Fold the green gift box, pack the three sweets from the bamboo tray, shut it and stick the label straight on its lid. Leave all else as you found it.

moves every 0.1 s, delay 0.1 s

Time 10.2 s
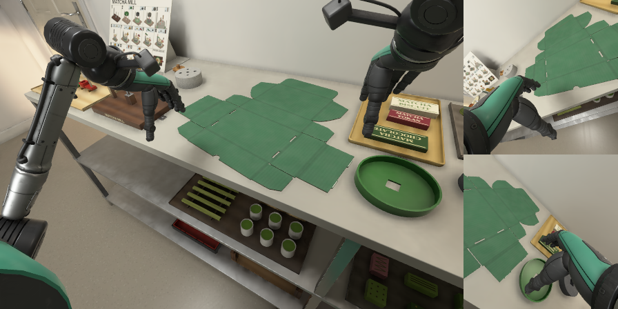C543 R560563336500600500540500592096t515488623i521606624m504606625r487607622l472604602e604544253 L461575355500600499460499408096t515512623i521394624m504394625r487393622l472396602e408583287 E523534

hold
R500495499e501491498 L500496499e498495499
R499487499e502474494 L500487499e495484498
R499477499501500500500e501460491 L499478499501500500500e492473496
R500474498e499458490 L499474499e492468495
R500478499e498462491 L500478499e493469495
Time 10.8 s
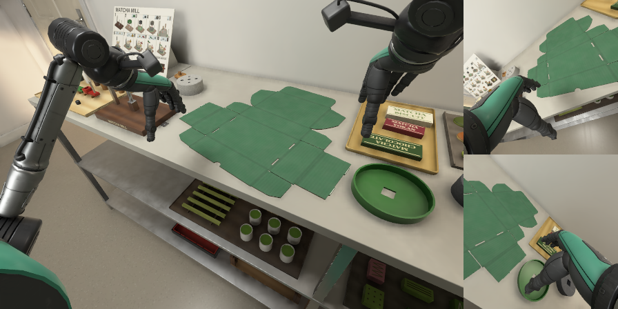C542 R562563338501600501540499592096t515488623i521606624m504606625r487607622l472604602e605538253 L462575358500600500460500408096t515512623i521394624m504394625r487393622l472396602e407581290 E523534

R500485500e498469493 L501484500e494474494
R501495502499500500500e499480496 L501494501499500500500e494483496
L500500502e496493498
hold
hold
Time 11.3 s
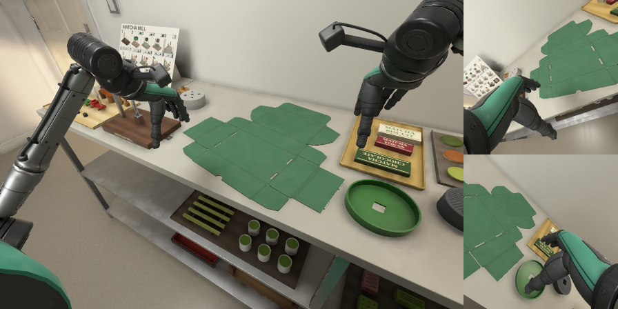C541 R563566341501600499540500592096t515488623i521606624m504606625r487607622l472604602e606536253 L464578361500600499460499408096t515512623i521394624m504394625r487393622l472396602e406580291 E523534

L500498499
hold
R499499499
R496501500501500503500
R492504501501500506500
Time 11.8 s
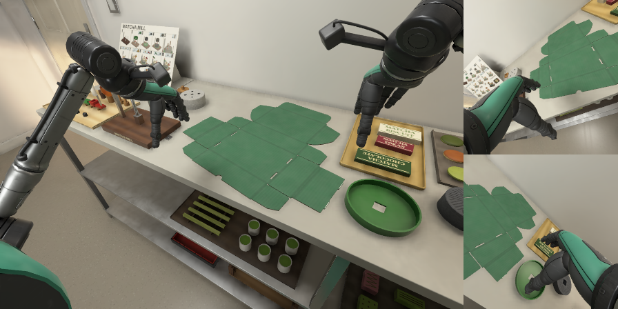C541 R562566341499600500540500592096t515488623i521606624m504606625r487607622l472604602e606536253 L464578361500600499460499408096t515512623i521394624m504394625r487393622l472396602e406579291 E523534

R487507502501501510500e501504499
R481510502502502515500e502505498
R475510502502502519500e503508497
R470511501502503523500e503511498
R466510500501504527500e504512496
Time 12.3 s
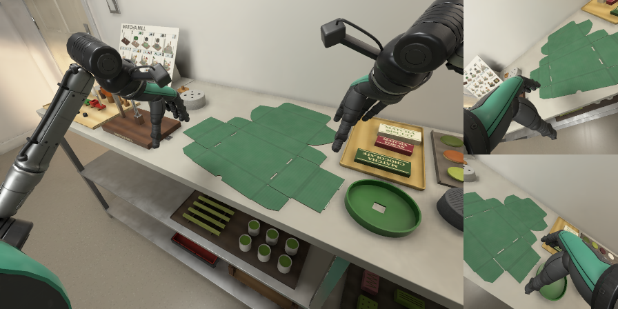C540 R552570342475597503541508591096t515488623i521606624m504606625r487607622l472604602e606539253 L464578361500600499460499408096t515512623i521394624m504394625r487393622l472396602e406580291 E523534

R462508499500505532500e504514496
R459503498498507536500e504515495
R459500496496509540500e504517494
R460493496493511544500e504517493
R463488496490513548500e504520492
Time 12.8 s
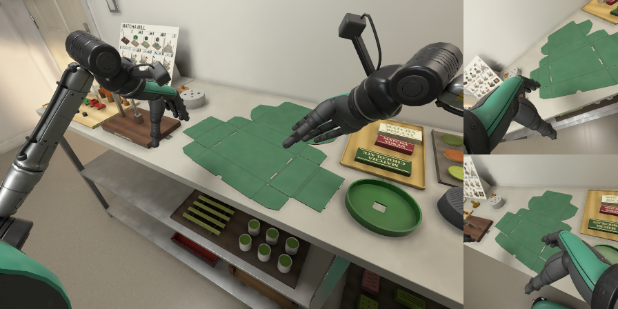C541 R527571342418557509538541583096t515488623i521606624m504606625r487607622l472604602e608547250 L464578361500600499460499408096t515512623i521394624m504394625r487393622l472396602e406579291 E523534

R468483496487514551500e504521491
R477478497484516554500e505522488
R488474500481517557500e504522487
R499474503478517560500e504522487
R512476506475517562500e503522486
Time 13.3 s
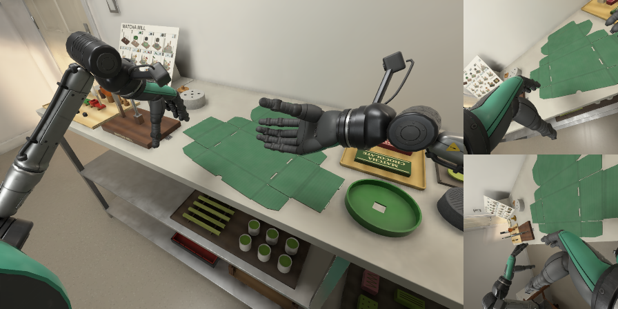C541 R516556342410470533493582557096t515488623i521606624m504606625r487607622l472604602e610558244 L464578361500600499460499408096t515512623i521394624m504394625r487393622l472396602e406580291 E523534

R524484509473517563500
R537491511472518564500
R546503510471518565500e502522483
R555514509472518566500e501521482
R565517510476521566500e500518484
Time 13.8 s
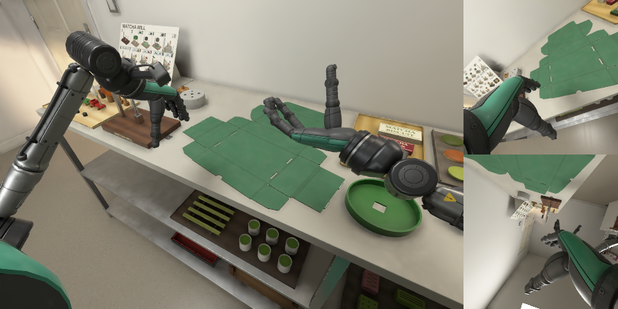C541 R539552349495438578420550534096t515488623i521606624m504606625r487607622l472604602e612569236 L464578360500600499460499408096t515512623i521394624m504394625r487393622l472396602e406579291 E523534

R575507513481524565500e500510490
R579502513484525561500e500503496
R576502510487525557500e501499500
R569509503488526553500e500498501
R560518495488526551500e500498502
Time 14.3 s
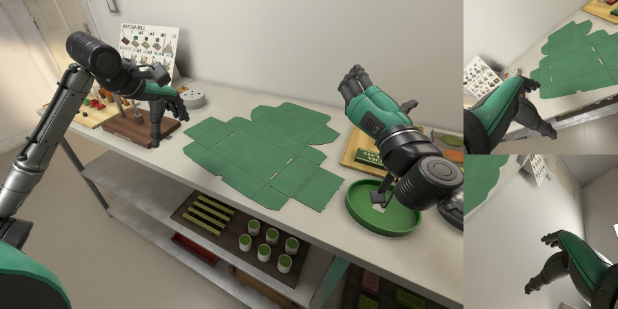C541 R578558354566493575426478563096t515488623i521606624m504606625r487607622l472604602e612571233 L464578361500600499460499408096t515512623i521394624m504394625r487393622l472396602e406579291 E523534

R550522489488525548500e500497502
R540525484488524545500e501498502
R532522482489523543500e501497502
R525518481490522540500e501496502
R518513480492521537500e501495502
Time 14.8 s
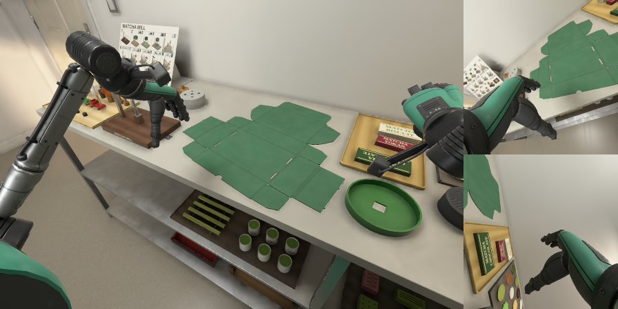C541 R601572345565566537492458590096t515488623i521606624m504606625r487607622l472604602e613570233 L464578360500600499460499408096t515512623i521394624m504394625r487393622l472396602e406579291 E523534

R512511479492520534500e501495502
R506508479492518530500e501496502
R502506480492516527500e501496502
R499504481492514523500e501497502
R498501483492511520500e500497502
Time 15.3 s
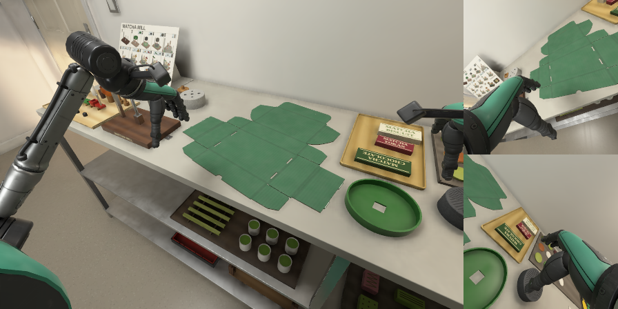C541 R604579333525596510541480589096t515488623i521606624m504606625r487607622l472604602e613568234 L464578360500600499460499408096t515512623i521394624m504394625r487393622l472396602e406579291 E523534

R496500485493509517500e500497501
R496499487495508514500e500497501
R497499490496506510500e501498501
R498499493497504507500
R499499496498502504500
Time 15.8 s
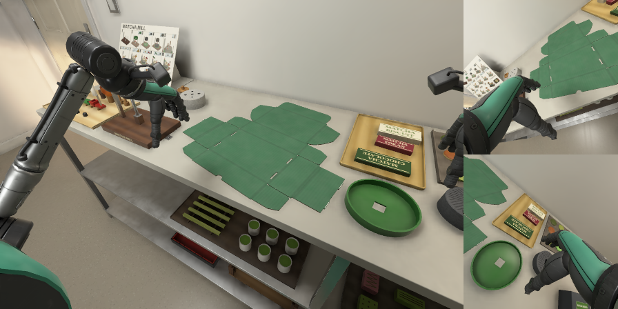C541 R601579326500600498556502583096t515488623i521606624m504606625r487607622l472604602e614566234 L464578361500600499460499408096t515512623i521394624m504394625r487393622l472396602e406579291 E523534

R499499498
hold
hold
hold
L519503510500502500500
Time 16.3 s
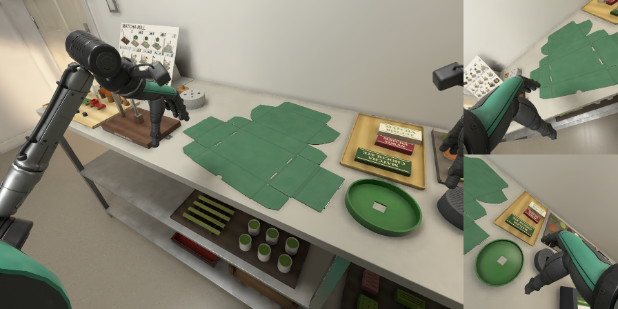C541 R600579325498600497557504582096t515488623i521606624m504606625r487607622l472604602e614566234 L464577360500600499460499408096t515512623i521394624m504394625r487393622l472396602e406579291 E523534

L538506520499504500500
L548508526499505500500
L548508526500506500500
L548507525500506500500
L547507525500505500500
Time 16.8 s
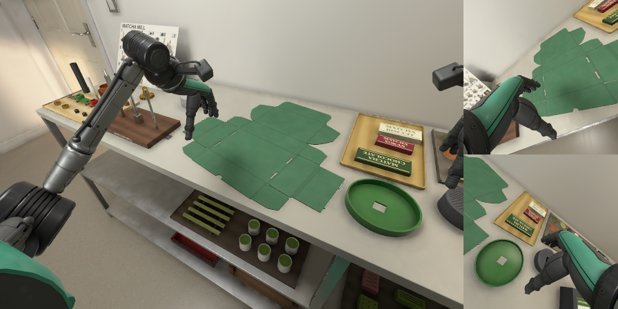C541 R600579325498600497557504582096t515488623i521606624m504606625r487607622l472604602e613566234 L483581371499600498452497412096t515512623i521394624m504394625r487393622l472396602e418578301 E523534

L548507525500505500500
L548508525500506500500
L548508525500506500500
L544507523500505500500
L529504514
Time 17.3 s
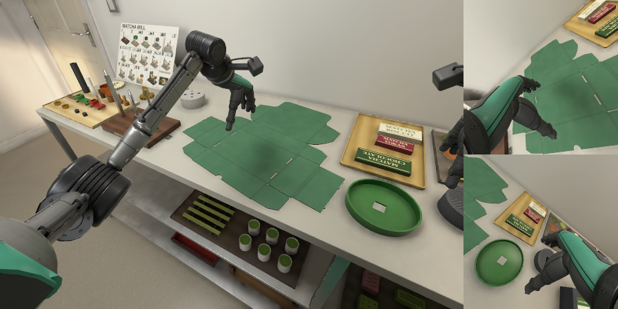C541 R600579325498600497557504582096t515488623i521606624m504606625r487607622l472604602e614566234 L508585384498600496444495417096t515512623i521394624m504394625r487393622l472396602e440574312 E523534

L511501505501501500500
hold
hold
hold
Lt500503499i500496498m500498499
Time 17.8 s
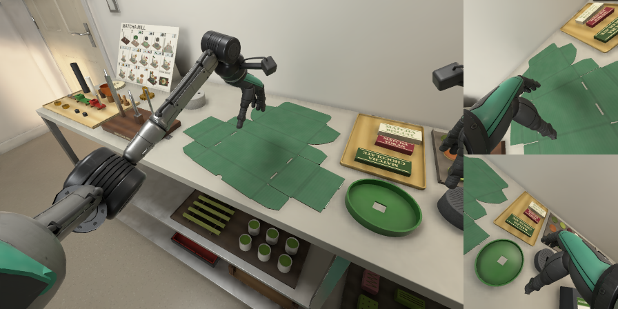C541 R600579325498600497557504582096t515488623i521606624m504606625r487607622l472604602e614566234 L513586386497600497442496418096t515512623i521394624m504394625r487393622l472396602e447572314 E523534

Lt500511495i500486493m500492496r500495498l500498499
Lt500518489i500481488m500485491r500489494l499493495
Lt504520485i500480486m500484489r500481487l498485488
Lt500514488i500487488m500485488l498484485
Lm500490491r500492493
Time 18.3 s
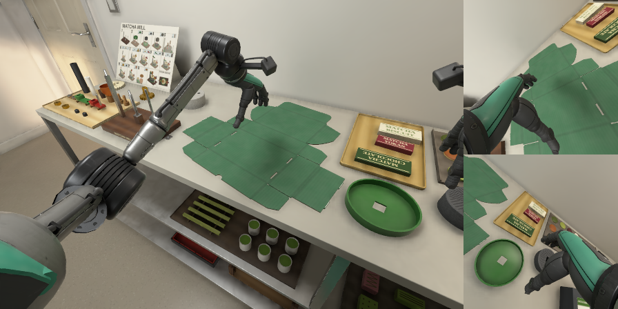C541 R600579325498600497557504582096t515488623i521606624m504606625r487607622l472604602e614566234 L513586386497600497442496418096t517532611i521375612m504378615r487378613l471386595e447572314 E523534

L500500500r500493494l500495494
Ll500496496
hold
Rt500497499i500504498m500502499 Ll499497496
Rt500489495i500512494m500508496r500505498l500502499 Ll499496496
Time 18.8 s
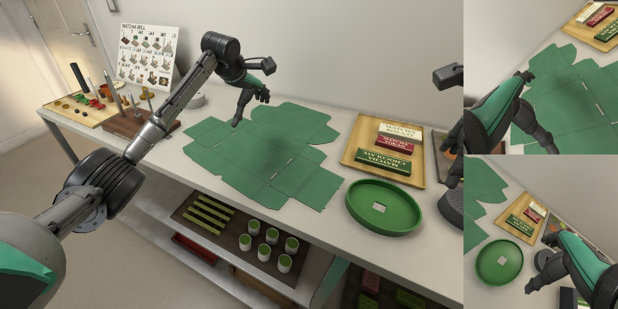C541 R600579325498600497557504582096t515487623i521606624m504607625r487607622l472604602e614566234 L513586386497600497442496418096t515537606i521371608m504370608r487369605l470378587e447572314 E523534

Rt500482489i500521487m500512492r500511494l499507495
Rt499481486i500520485m500519486r500520487l498515488
Rt500486488i500515488m500513489r500515489l498516485
Ri500508492m500510492l499512489
Rt500497497i500504496m500505496r500506494
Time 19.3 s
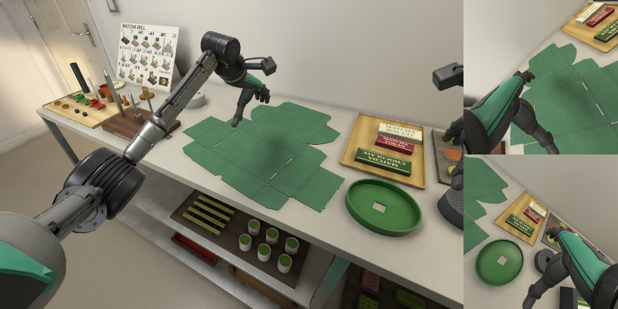C541 R600579325498600497557504582096t515464607i521629609m504627611r487626609l470620589e614566234 L513586386497600497442496418096t515537606i521371608m504370608r487369605l469375583e447572314 E523534

Rt500499499i500501498l499504495
Rm500502499l499503496
B500505499
B499513497
R498499501499500500500 B499523494
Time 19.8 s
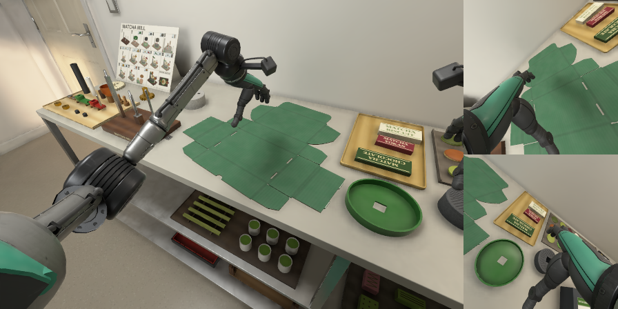C540 R600579325497600497557504582096t515464606i521630607m504630608r487631605l469625584e612566234 L513586386497600497442496418096t515537606i521371608m504370608r487369605l469375583e445572314 E523534

B499533491
B498541489
B498548488
B498553487
B498557485
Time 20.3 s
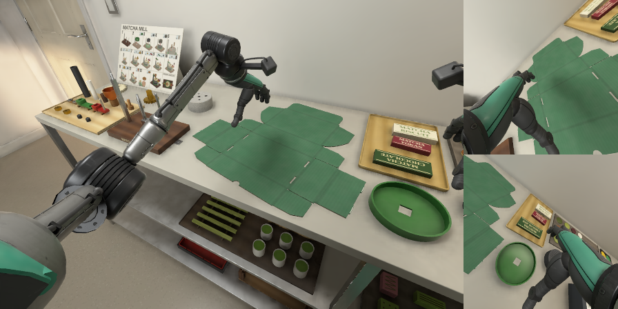C541 R600579325497600496557505582096t515464606i521630607m504630608r487631605l469625583e616566234 L513586386497600497442496418096t515537606i521371608m504370608r487369605l469375583e449572313 E523534

B498560485
B498561485
B498561485
B498558485
B498555486
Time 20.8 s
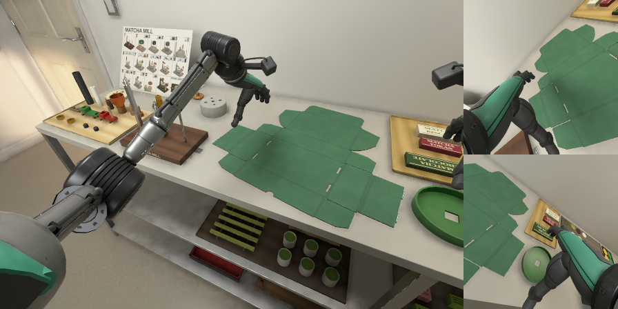C541 R600579325498600496557505582096t515464606i521630607m504630608r487631605l469625583e614566234 L513586386498600497442496418096t515537606i521371608m504370608r487369605l469375583e447572314 E523534

B498549487
R502500499 B498542489
B498534491
B499526494
B499517496
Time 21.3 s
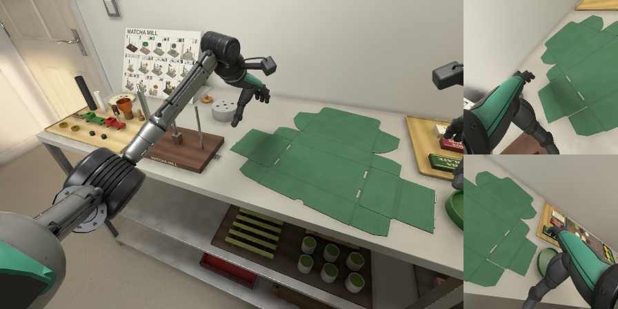C541 R601579325498600496557505582096t515464606i521630607m504630608r487631605l469625583e616566234 L513586386498600496442496418096t515537606i521371608m504370608r487369605l469375583e448572313 E523534

hold
hold
hold
hold
hold
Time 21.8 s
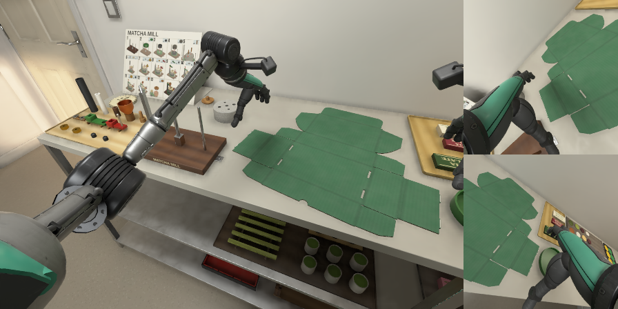C541 R600579325497600496557505582096t515464606i521630607m504630608r487631605l469625583e613566235 L513586386497600497442496418096t515537606i521371608m504370608r487369605l469375583e446572314 E523534

hold
E491503
E468510
E438519
E417526
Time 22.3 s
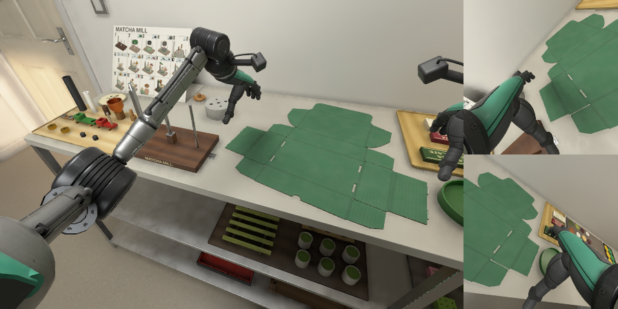C543 R590578335498600496549505587096t515464606i521630607m504630608r487631605l469625583e612565246 L497585387498600496451496413096t515537606i521371608m504370608r487369605l469375583e438571308 E518536

E417526
E439520
hold
hold
hold
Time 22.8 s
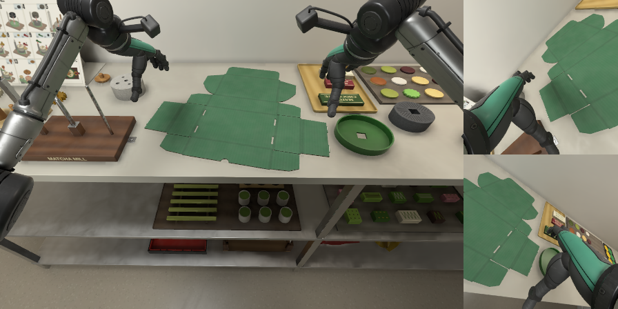C549 R555576357499600495521505598096t515464606i521630607m504630608r487631605l469625583e602563278 L451583379499600496479496402096t515537606i521371608m504370608r487369605l469375583e418569286 E500541

hold
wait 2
R503518508 L501519511
R506536516 L503539523
R507546520 L504550529
R507544521 L504549530
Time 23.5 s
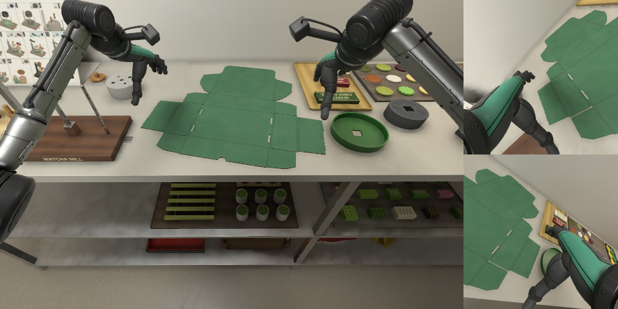C549 R555583360499600495520505598096t515464606i521630607m504630608r487631605l469625583e601566278 L450591383499600496479495402096t515537606i521371607m504370608r487369605l469375583e420570287 E500541

R506544520 L503548529
R506544519 L503544527501500500500
R507544519 L502528517
R507541518
R504525511 L500501501
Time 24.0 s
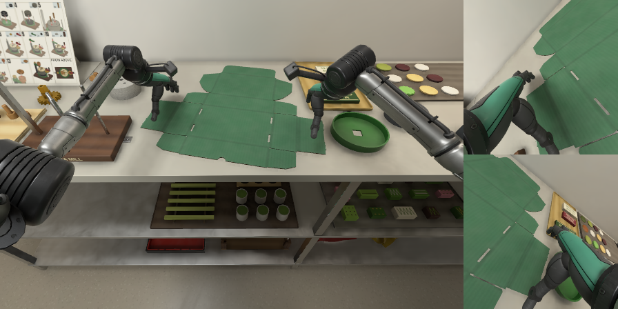C549 R559609372499600495520505598096t515464606i521630607m504630608r487631605l469625583e596573277 L451613396499600495479495402096t515537606i521371607m504370608r487369605l469375583e432567292 E500541

R500509503
R499500500
hold
hold
hold
hold
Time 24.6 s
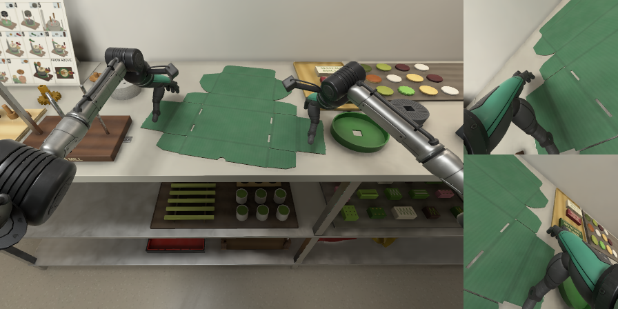C549 R559613374499600495520505598096t515464606i521630607m504630608r487631605l469625583e596574277 L451613396499600496479496402096t515537606i521371607m504370608r487369605l469375583e432567292 E500541

R500499500
R501498500
hold
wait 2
R498507499e501500499 L499506499
R497514499e500502498 L499512498
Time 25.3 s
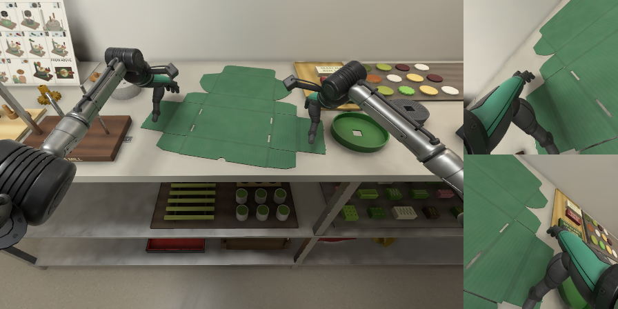C549 R560613374499600495520505598096t515464606i521630607m504630608r487631605l469625583e596574277 L451613396499600496479496402096t515537606i521371607m504370608r487369605l469375583e432567292 E500541

R497517498500501500500 L499517498
R496515497 L499515497
R493510492 L501509490
R490505485 L504503482
R493503482499498500500 L503502476499498500500
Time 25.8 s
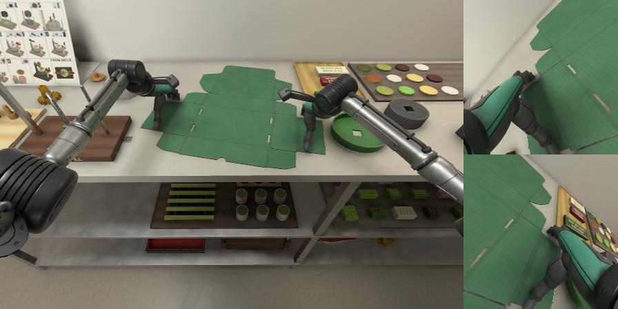C549 R557619372499600496521504598096t515464606i521630607m503633606r487631605l469625583e595576276 L451620394499600496479496402096t515537606i521371607m504369607r487369605l469375583e431571290 E500541

R499502482499497500500m501495503 L501501472499497500500
R503502482499496500500 L501501470499497500500m500502502
R503502482498496501500m501494503 L501501470499497500500
R503502482498497501500 L501500470499496500500
R504502482498497500500m500493504 L501500470499496500500m501503502
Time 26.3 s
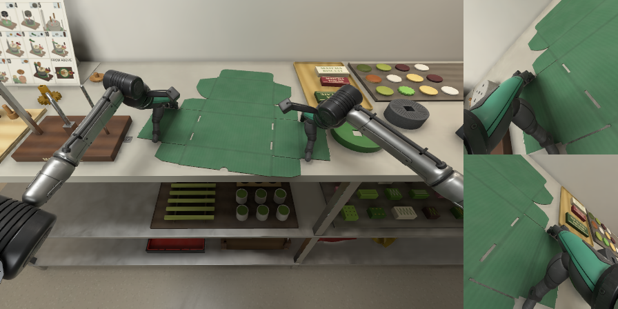C549 R556619364500600497516503599096t515464606i521630607m504633606r487631605l469625583e601577270 L453620380500600497484497401096t515537606i521370607m504368607r487369605l469375583e421582279 E500541

R504502482498496500500 L501501470498497500500e483509481
R504502482498496500500 L501501470498497500500
R504503481498497500500m500493504 L502501470499497500500
R503503481498497500500 L502501470499497500500
R503503482498497500500m499493504 L502501471498497500500m499503501
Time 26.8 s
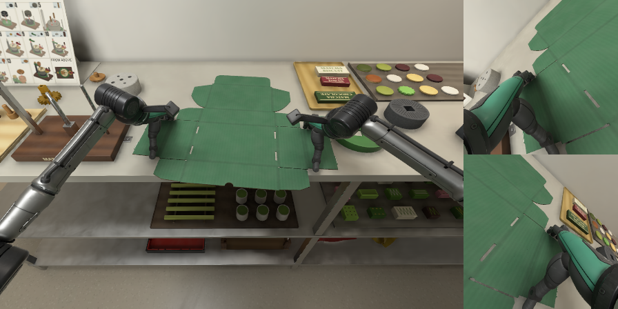C549 R558619354500600498510502600096t515464606i521630607m505631607r487631605l469625583e609576262 L453620363500600497491497400096t515537606i521370607m505369608r487369605l469375583e412589265 E500541

R503503482498496500500 L502501471498496500500
R503503482498496501500e512492489 L502501471499496500500
R503503482497497501500 L501501473499497501500
R502503488 L501501483
R501503494
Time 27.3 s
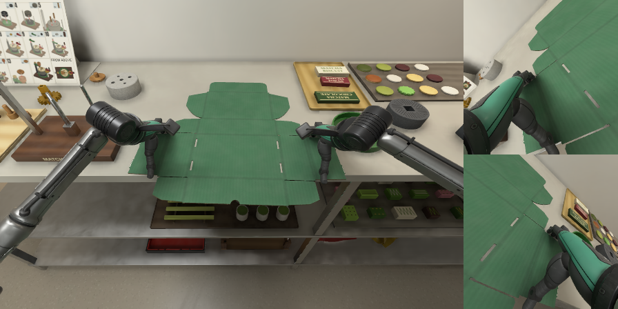C549 R559619347500600498504502600096t515464606i521630607m504631608r487631605l469625583e614573257 L454620350500600497496497400096t515537606i521370607m504370608r487369605l469375583e407591258 E500541

hold
hold
R501503499498500500500m500493504 L500501500m500501501 B499500500
B492500500
B482500500
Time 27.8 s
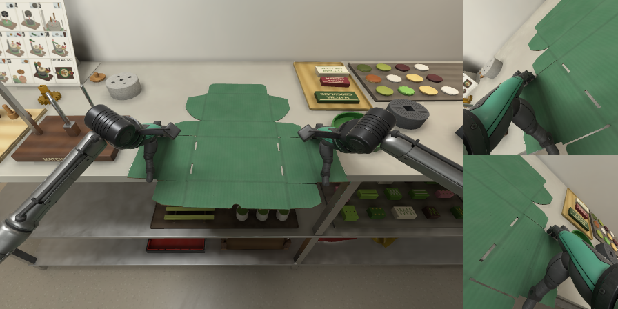C549 R560619345500600498503502600096t515464606i521630607m504630608r487631605l469625583e614573257 L454620348500600497497497400096t515537606i521370607m504370608r487369605l469375583e407591257 E500541

R500503495 B477500500
Li500501500 B483500500
hold
hold
Rm500497501 Lm500499500
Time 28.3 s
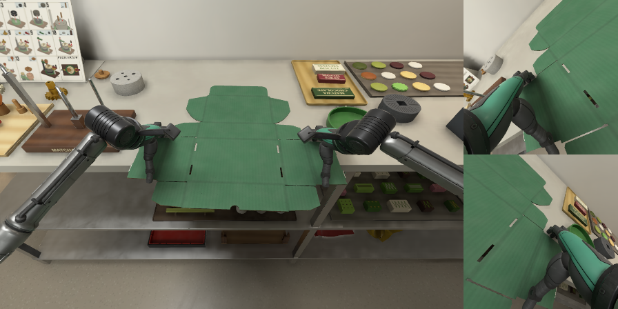C548 R560619346500600498503502600096t515464606i521630607m504626610r487631605l469625583e614573258 L454620349500600497497497400096t515537606i521371607m504371609r487369605l469375583e407592259 E500541

Rm500500501 Lm500499500
R501505498m501502501
Rm501502501
Rm500502501
Rm500502500
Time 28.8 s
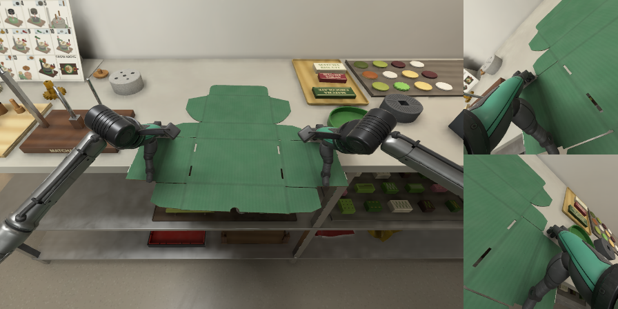C549 R560619345500600498503502600096t515464606i521630607m504627609r487631605l469625583e615573257 L454620348500600497497497400096t515537606i521371607m504369608r487369605l469375583e407591257 E500541

hold
Rm500501500
R500495501501497500500 L502495500500503500500
R500479500503487498500 L507480499500514500500m501501501
R500465500504478496500 L517470497501523500500
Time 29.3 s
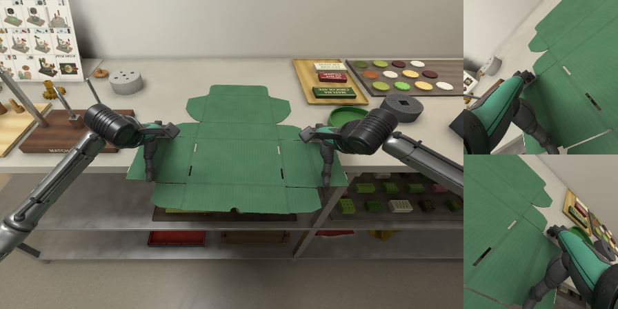C549 R560616345501600500496500600096t515464606i521630607m504630609r487631605l469625583e616571255 L456616347500600497488497401096t515537606i521371607m504370608r487369605l469375583e406590257 E500541

R501460501505475496500 L531479493501526500500
R504465505505474496500m500500499 L544494490500526499500m500500499
R510475514505474496500 L550501490500526499500
R515485523505474496500 L550502490501525499500
R519493529505474497500 L549502490501525499500
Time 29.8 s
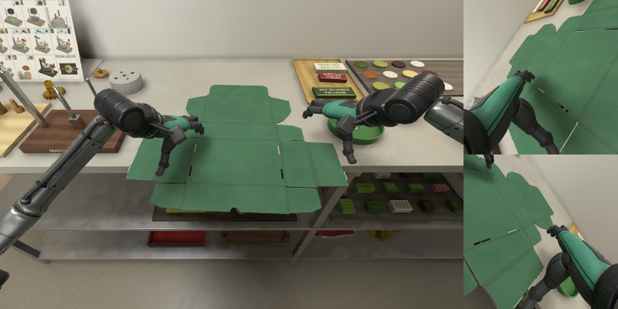C549 R562601350507599510455494589096t515464606i521630607m504630608r487631605l469625583e620564255 L474612344499600498448498415096t515537606i521371607m505370608r487369605l469375583e409589263 E500541

R521496533506474497500 L549502489500525499500
R522498534506474496500 L549501489500525499500
R523499534506474495500 L547505490501523499500
R523499534506474496500 L541516493501519499500
R522499534506474496500 L531525495500514499500
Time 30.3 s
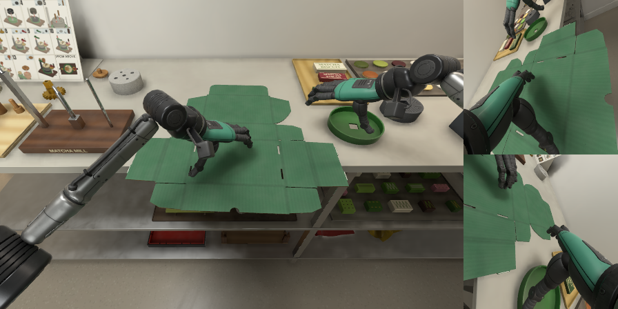C549 R574599367506597522419492558096t515464606i521630607m504630608r487631605l469625583e615564263 L500614338499600500416499445096t515537606i521371607m504370608r487369605l469375583e420590271 E500541

R522499534507475495500 L516523498500508499500
R519499530506477496500 L504517499503503500500
R511499517504486497500 L498512499512500500500m500500501
L498512499521499500500m500501502
R503502501500500499500 L498513499526499500500t499499501m499501503
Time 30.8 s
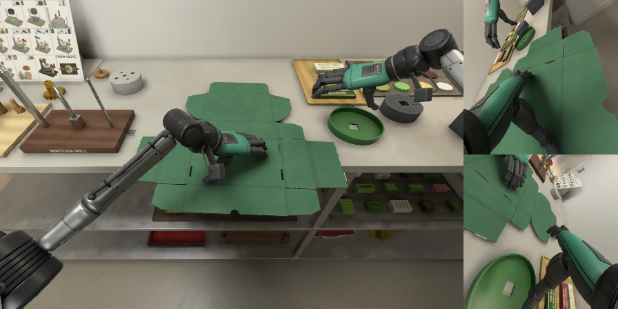C549 R582599381501595532403493524096t515464606i521630607m504630608r487631605l469625583e601560281 L506621338501599512411507454096t516537605i521370607m505369606r487369605l469375583e424592270 E500541

L498513500527499500500
R501502502 L498513502527499500500t500498501
L497513504527500500500m499503503
L497512505528500500500t501498502
R497502502 L497512506525499500500m499504504
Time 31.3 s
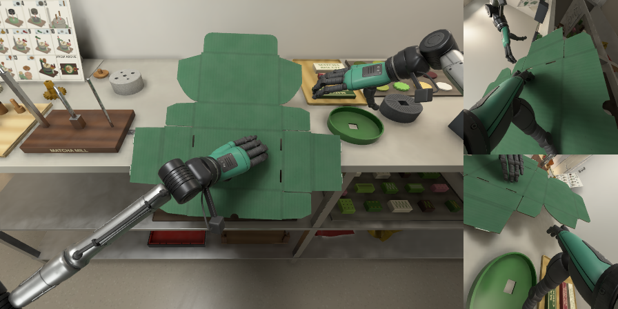C549 R582599381501595532403493525096t515464606i521630607m504630608r487631605l469625583e601560282 L507621339504581559412530464096t514537605i521370607m504367607r487369605l469375583e417599255 E500541

R482505503501498503500 L497510506515499500500t501498503
R466509505502496506500 Lm499505504
R459512506502496507500 Lt503497503
R458511506502496507500 Lm500506504
R458511505502496507500e488509504 Lt503497503
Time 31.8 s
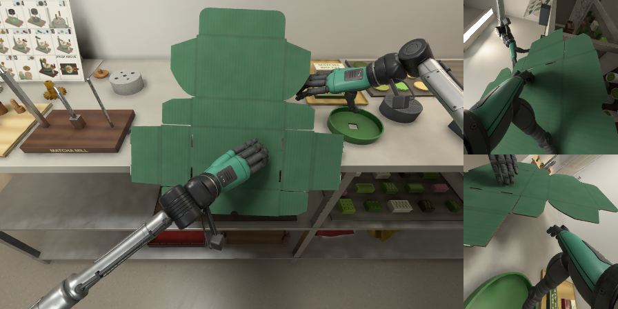C549 R568602382492594534403485520096t515464606i521630607m504630608r487631605l469625583e598564282 L507622339504567574412537471096t514537605i521370607m504367607r487369605l469375583e418603245 E500541

R459511505502495507500e487508505 Lm500507504
R459511505502495507500e485509505 Lt503497504m500507505
R462511505502496506500e484509505 L497508507496499500500
R477506504 L497507507486499501500t504497504m500508505
L497506507476498501500
